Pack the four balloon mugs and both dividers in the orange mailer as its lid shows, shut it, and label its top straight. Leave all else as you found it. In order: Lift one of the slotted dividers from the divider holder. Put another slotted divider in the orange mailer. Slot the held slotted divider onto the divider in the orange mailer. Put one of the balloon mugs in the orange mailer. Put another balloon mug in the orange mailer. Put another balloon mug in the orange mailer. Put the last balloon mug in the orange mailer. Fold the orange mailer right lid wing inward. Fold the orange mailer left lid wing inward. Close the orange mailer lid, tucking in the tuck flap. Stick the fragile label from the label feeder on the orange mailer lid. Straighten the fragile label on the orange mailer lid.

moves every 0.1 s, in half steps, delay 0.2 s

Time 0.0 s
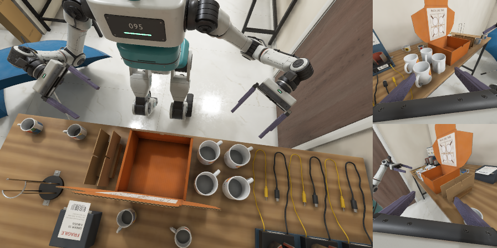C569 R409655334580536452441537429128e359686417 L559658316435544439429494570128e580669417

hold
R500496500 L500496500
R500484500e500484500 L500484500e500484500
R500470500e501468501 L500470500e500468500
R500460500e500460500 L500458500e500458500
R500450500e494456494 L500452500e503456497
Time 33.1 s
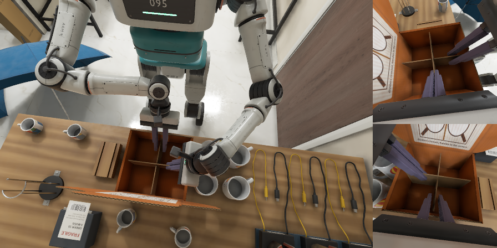C569 R479674295494585448401500512022e408612335 L488673278450587506511500599002e567627333

hold
hold
hold
hold
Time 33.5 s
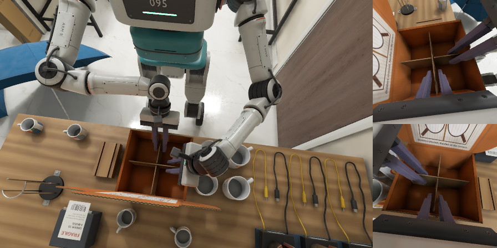C569 R479674294494585448401500512022e408612335 L488675278450587506511500599022e567627333

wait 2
R500490500 L501492499
R500478500 L500482500
R500458500 L500464500
R497440500500500500505e494462492 L500448500500500500506
R486430500500498500500e483458495 L506436500500496500500
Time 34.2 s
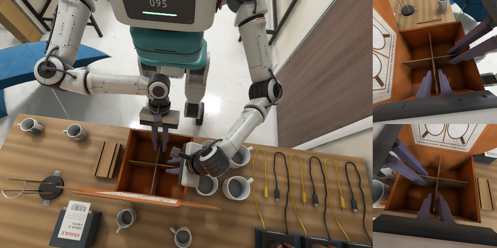C569 R479672295494585448401500512022e408611335 L488673278450587506511500599022e567627332

R472432500501494501509 L511434503500490500500
R449444503501490501500 L526444505500478500500
R427458504500486500507 L540460508500466500500
R410470504500482500500 L551476511500456500500
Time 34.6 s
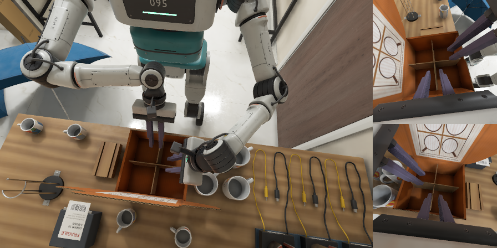C569 R474656295496585448400500508031e400601335 L490658278450587502505500600028e572621332

R400476505503480500500 L561488512503448500500
R397476508503480500500 L568496513501444501500
R397478508501480501500 L571500513500442500500e561510552
R395478507501480501500 L571504513500442500500
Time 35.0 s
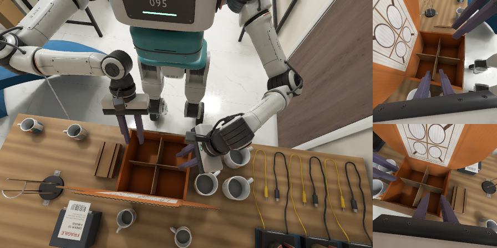C569 R456650296502586448400500496035e381598344 L500653280452587487475500597028e583622338

R394478506501480501500e418480601 L571508513501442501500
R395478507501478501500e431480605 L572514515501442501500
R398478507500480500500e443480604 L571518516501444499500
R405482505501482501500 L564518515501450499500
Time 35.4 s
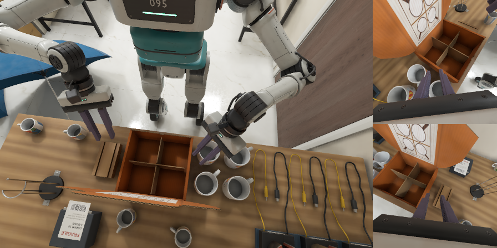C569 R430644298511586450402500478035e356593371 L518654284464586465431500572028e599622353

R419484505501484501500 L552516512500458500500
R445488502500488500500 L537510508500470500500
R467494502500494500500 L523508505503482500500
R483496500501498501500 L510504501501492499500
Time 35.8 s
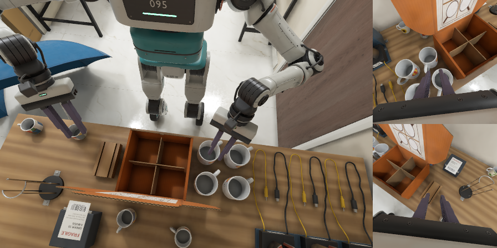C569 R411640299518586453406500465035e349591387 L531658287478586454410500544028e605622360

L503502500
L500500500500500500500
hold
hold
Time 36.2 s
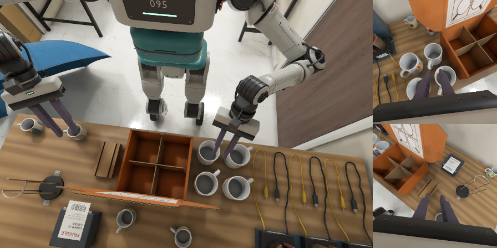C569 R408639299518587453407500464035e349591389 L533659287481587454408500539028e605622360

L501500501500494500500
L503500503500486500500
L503500506500480500500
L506500506500478500500
L506500506500480500500
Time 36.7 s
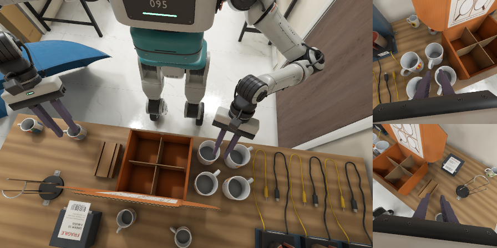C569 R408639299518587453407500464035e349591389 L534659288483587453406500534028e604623360

L503500506500484500500
L501500501500492500500
hold
L500500500
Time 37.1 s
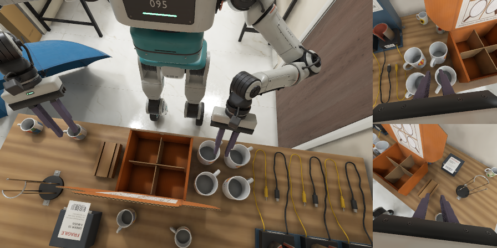C569 R408639299518587453407500464035e349591389 L535659289490586451402500519028e602625358

hold
L500502500
L500508500
L500514500
L499526501
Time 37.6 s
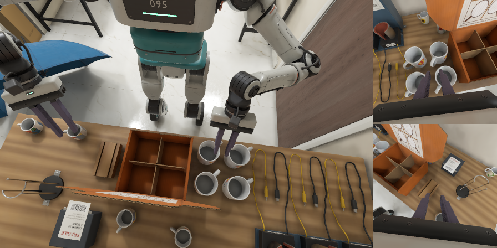C569 R408639299518587453407500464035e349591389 L535659289491587451402500519028e602625358

L500536503
L501544501
L500548500
L500542500
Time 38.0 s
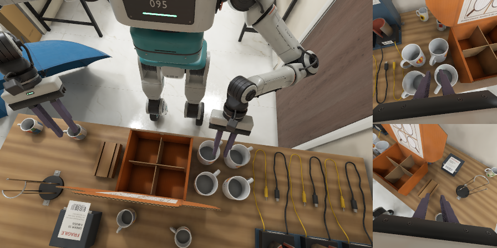C569 R408639299518587453407500464035e349591389 L535665289491587451402500519028e602626360

L500532500500500500472
L500522500
L500514500
hold
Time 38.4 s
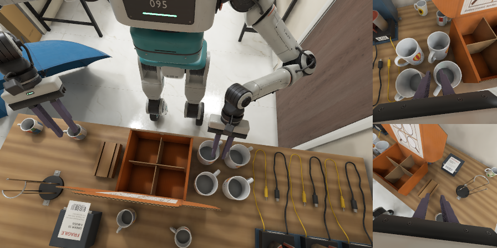C569 R408639299518587453407500464035e349591389 L535674289491587451402500519028e603629363

hold
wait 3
L500500500
L500492500
L500478500
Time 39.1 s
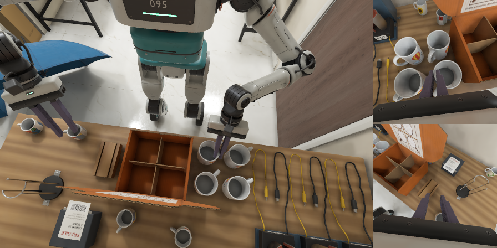C569 R408639299518587453407500464035e349591389 L535675289491587451402500519009e602629363

R500500500 L499452499
L500432500
L499414499
L493406499
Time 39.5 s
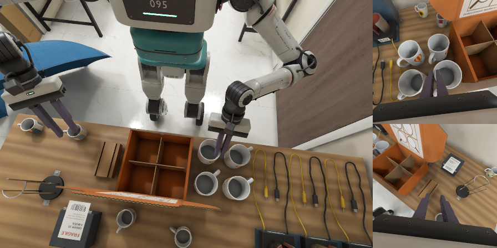C569 R408639299518587453407500464035e349591388 L535668289491587451402500519009e602628362

L477412497
L462430496
L439454494e450486440
L418472492e450470434
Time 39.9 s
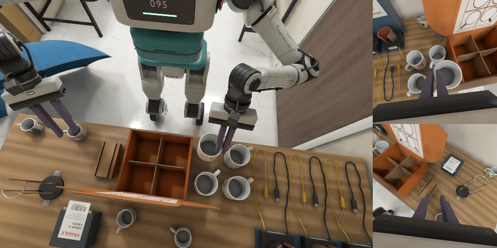C569 R408639299518587453407500464035e349591388 L531649289491587451402500519009e599624353

L405486491e440470433
L404496493500502503500e438470440
L412498493500504503500e443474453
L428498494e454474464
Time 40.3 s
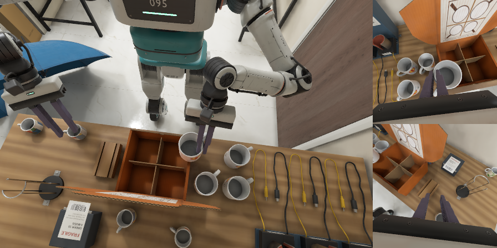C569 R408640299518587453407500464035e349591389 L513644287492587451402501518009e587619338

L450498496e467478476
L472498498
L486498500
hold
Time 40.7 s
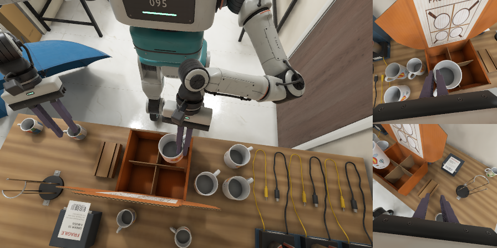C569 R408639299518587453407500464035e349591389 L499644286491587451402500520009e576613330

hold
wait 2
L500502500500502500500
L501514501
L501528501501502501500
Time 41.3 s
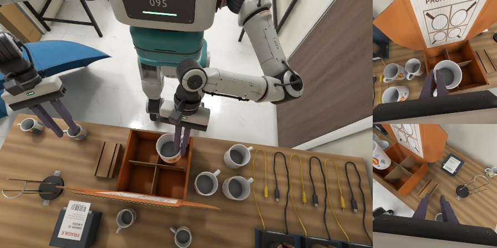C569 R408640299518587453407500464035e349591389 L498644286490587451402500520009e574613329

L500544500
L500560500500502500500
L499570501
L499574501
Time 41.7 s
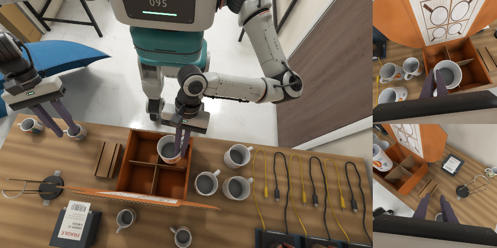C569 R408639299518587453407500464035e349591389 L498651286489587452402500521009e576616331

L499566499
L497554497
L496538499
L496528499500500500510
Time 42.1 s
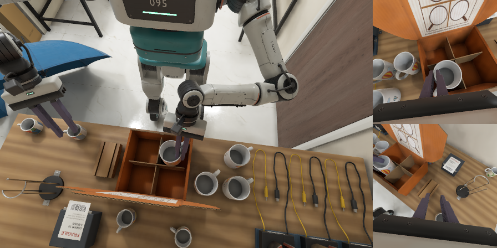C569 R408639299518587453407500464035e349591389 L498667285489587451402500522009e577623335

L497516497500500500508
L499508499
hold
hold
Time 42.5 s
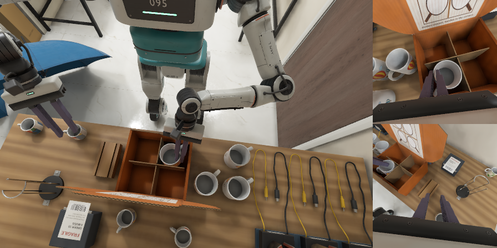C569 R408639299518587453407500464035e349591389 L497674285490587451402501522009e576626336

hold
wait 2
L500492500
L500480500
L500462500
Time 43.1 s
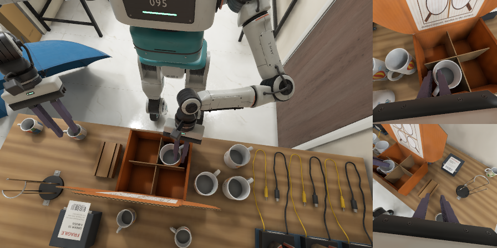C569 R408639299518587453407500464035e349591389 L497674285489587452402500522017e576626336

L501446499500498500511
L508436497500494500500
L520434494500488500500
L538446487500476500500
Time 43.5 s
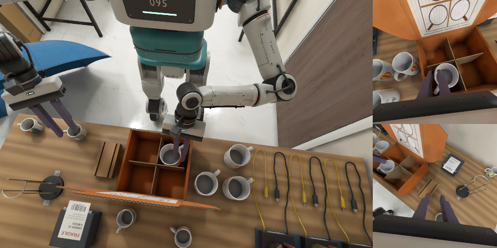C569 R408639299518587453407500464035e349591389 L498664285490587451402500521018e576623334

L559462479500462500500e508474491
L576478474500452500500e518460493
L587490471500444500500e523452494
L593498471500440500500e523454497
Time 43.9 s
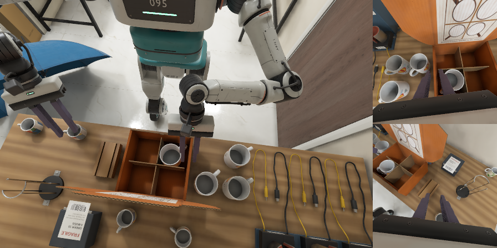C569 R408640299518587453407500464035e349591389 L508654281501587450400500499028e577617332

L594502472500440500500e518460498
L593506473500440500500e513466498
L592510475501440499500e511474500
L590512473500440500500e507474499
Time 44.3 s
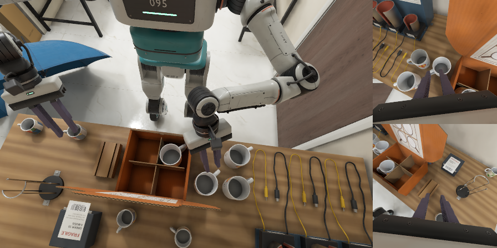C569 R408639299518587453407500464035e349591389 L528653275522587456411500454028e582608331

L589516475499442499500e500486497
L579516479499448499500e499498499
L563516484500456500500
L545510488500470500500
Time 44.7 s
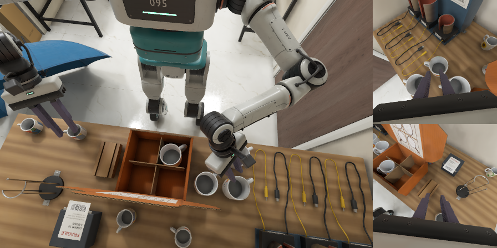C569 R408639299518587453407500464035e349591389 L548657269540587470440500420028e584603331

L525508494500484500500
L511504497499492499500
hold
hold
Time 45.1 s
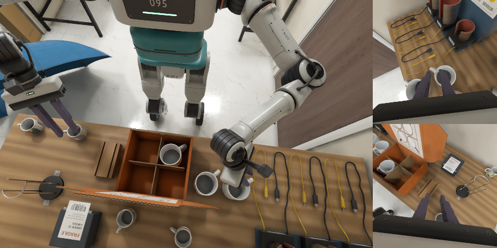C569 R408639299518587453407500464035e349591389 L557659267545587479458500409028e583603331

L500506500
L500514500500502500500
L501526501
L501536501500502500500
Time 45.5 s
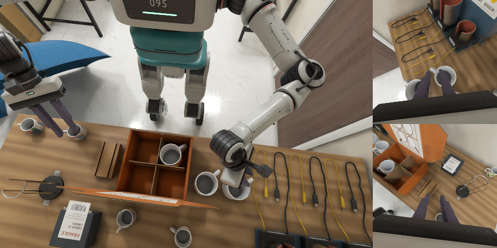C569 R408639299518587453407500464035e349591389 L557660267545587479458500409028e583604331

L500544500
L500546500
L499542501
L500532500500502500472
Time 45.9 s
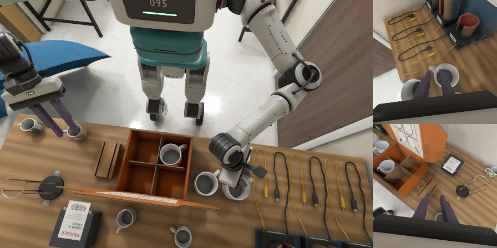C569 R408639299518587453407500464035e349591389 L557668267545587479457500410028e583607331

L500522500
L500512500
L499506501
hold
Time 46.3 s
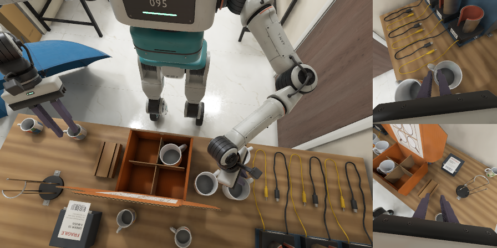C569 R408639299518587453407500464035e349591389 L557675267545587478456500410009e582610332

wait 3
L500492500
L500478500
L500446500
L497422500
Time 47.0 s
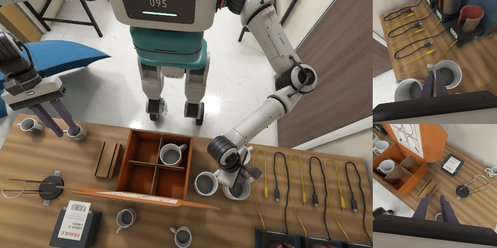C569 R408640299518587453407500464035e349591389 L557674267545587479456501410008e582609332

L496404499
L490400499500506500500e507438493
L472414498500520500500e504436493
L453436496499532499500e501446496
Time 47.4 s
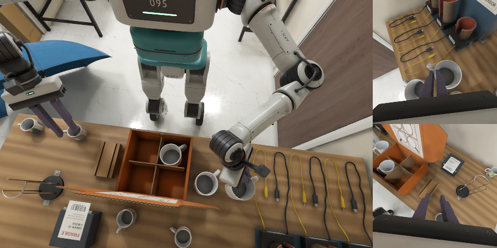C569 R408639299518587453407500464035e349591389 L556656267545587478456500410008e584600330

L433464494499546499500e494466494
L418482492500556500500e493488496
Re500502500 L409494493500560503500e493496496
L405498491499562501500
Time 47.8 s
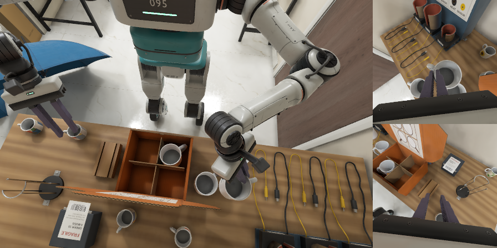C569 R408639299518587453407500464035e349591389 L547645266539586468436501423008e583592330

L402498491500562500500
L399496491499562501500
L399496491499562501500
L398498493499560501500
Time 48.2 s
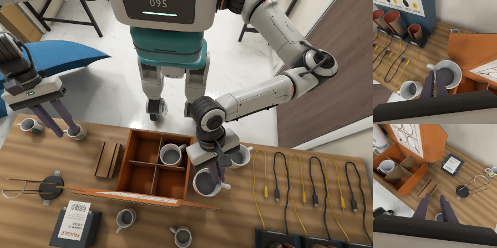C569 R408639299518587453407500464035e349591389 L526645265520587455408501461008e580592328

L405498491500554503500
L418498492500548503500
L443498495499534501500
L467498496499520501500
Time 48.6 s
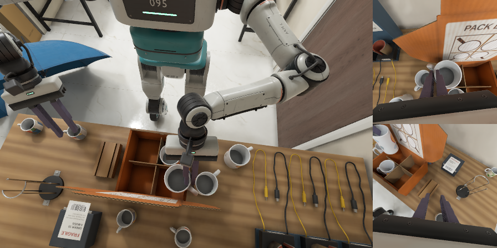C569 R408640299518587453407500464035e349591389 L502644262495587451401500510008e574593325

L484498499
L496498499500502500500
hold
hold
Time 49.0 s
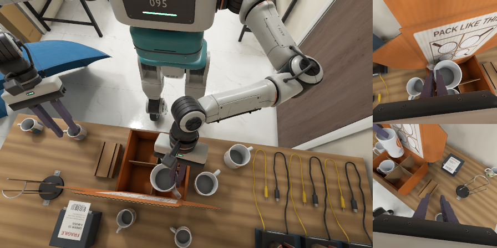C569 R408639299518587453407500464035e349591388 L495644262488587452403500524008e572593324

L501498501
L501502501
L501512501500502500500
L500526503
L500542503
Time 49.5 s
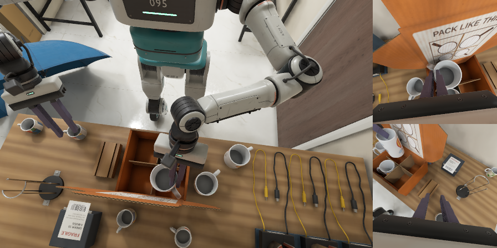C569 R408639299518587453407500464035e349591389 L495645262488587452403500524008e572593324

L500558500
L500570500
L499574501
L497566503
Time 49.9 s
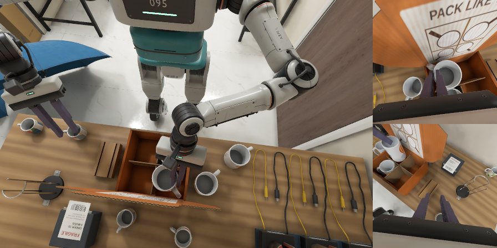C569 R408639299518587453407500464035e349591389 L496654262488587452403501525008e572598325

L496554504
L496538504
L496528504500502500510
L497516503500500500509
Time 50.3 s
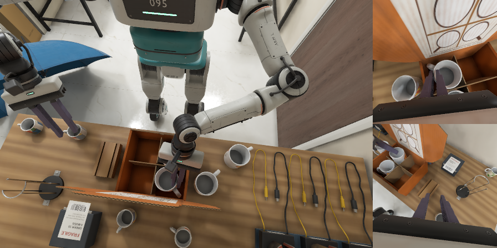C569 R408639299518587453407500464035e349591389 L495669262488587452403501525008e571605326

L499508501
hold
hold
hold
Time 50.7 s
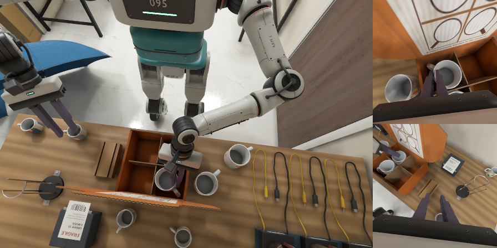C569 R408639299518587453407500464035e349591389 L494674262488587452403501525008e570607326

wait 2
L500492500
L500480500
L500462500
L503446500501500501511
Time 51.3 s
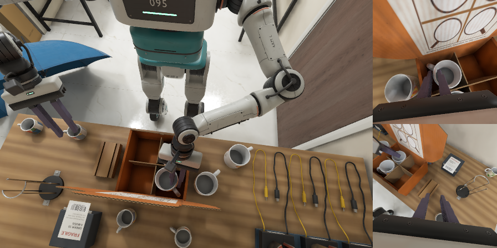C569 R408640299518587453407500464035e349591389 L494673262488587452403501525017e571607326

L510436504503502500500
L523436508508504497500
L545448514517506494500
L565464522524508493500
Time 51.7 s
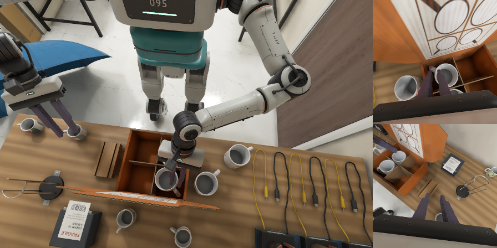C569 R408639299518587453407500464035e349591389 L495662263488587453403500525017e572602325

L584482529531510491500
L598494534534512488500
L604500537535514487500
L605504538537514485500
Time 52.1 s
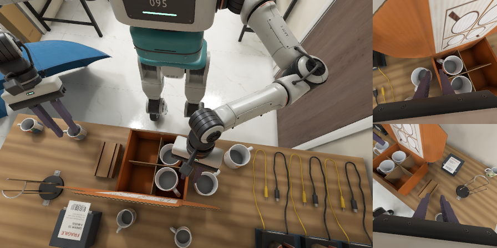C569 R408639299518587453407500464035e349591389 L509654268490595469405500531028e580596328

L605508538538514484500
L605512536537514483500
L605514536535512481500
L602514536534512483500
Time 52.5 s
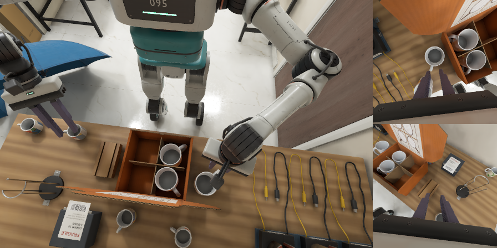C569 R408639299518587453407500464035e349591389 L532654276498600497409500542028e586594331

L594514530530512484500
L578514526524510484500e501490501
L553510518517508488500e497484497
L533504510510504493500e497488497
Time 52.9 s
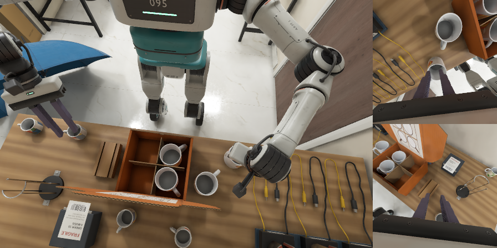C569 R408639299518587453407500464035e349591389 L555657283511597521413499550028e588594332

L516502504e500494500
L504502501
hold
hold
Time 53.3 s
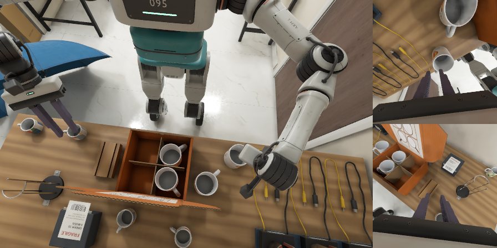C569 R408639299518587453407500464035e349591389 L563659286518594529415499553028e587591332

L499506499
L499516499
L500528500
L501536499
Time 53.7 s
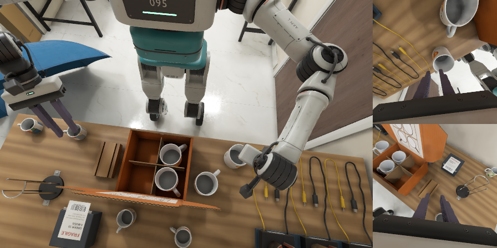C569 R408639299518587453407500464035e349591389 L563660286518594529415500553028e587591332

L501542499
L500546500
L499542499
L500534500500502500472
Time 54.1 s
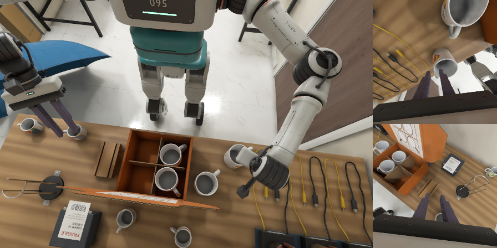C569 R408639299518587453407500464035e349591389 L563668286518594529415499553028e587595332

L500522500
L500514500
hold
hold
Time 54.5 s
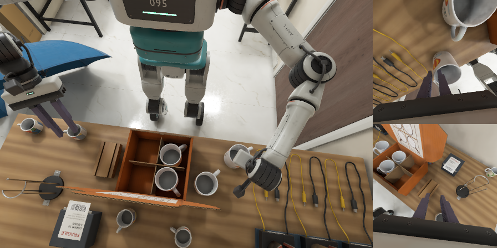C569 R408639299518587453407500464035e349591389 L563675286518594529416499554007e586598331

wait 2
L500492500
L500478500
L500448500500498500500
L497424500
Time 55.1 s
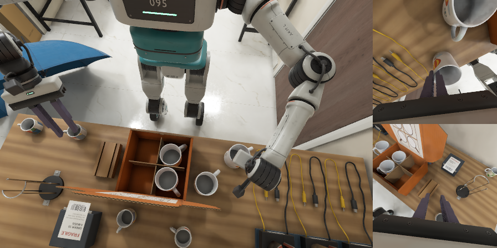C569 R408640299518587453407500464035e349591389 L563675286518594529416500554007e586598332

L494408497500502500500
Re499500499 L493404496500508500500e496442496
L480414492501518501500e483432492
L460434486501530501500e464440482
